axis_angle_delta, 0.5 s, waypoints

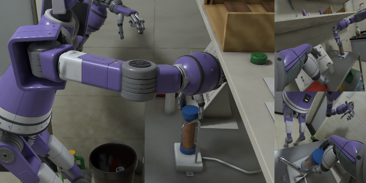R 509 -139 196, 0 -1 -100, -58 82 -1, 68, tips 15 5 125, 24 88 126, 7 88 126, -10 42 60. L 305 321 294, 19 -46 -87, -80 44 -41, 81, tips 15 1 124, 24 -95 126, 6 -95 125, -10 -41 66. Base. Camera 314 -1234 890, 1 87 -49, 100 -1 0

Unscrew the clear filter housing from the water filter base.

right position: -0.1 0.1 0.1; rotation: 0.01 -0.01 -1.00 58.1; gripper: 6.7; thumb: 0.0 0.1 0.0; index: 0.0 0.0 0.0; middle: 0.0 0.0 0.0; ring: 0.0 -0.1 0.6
left position: 0.0 0.0 0.0; rotation: 0.54 0.41 0.73 0.2; gripper: 8.1; thumb: 0.0 0.1 0.1; index: 0.0 0.0 0.0; middle: 0.0 0.0 0.0; ring: 0.0 0.0 0.0
base: -0.1 0.0 0.0
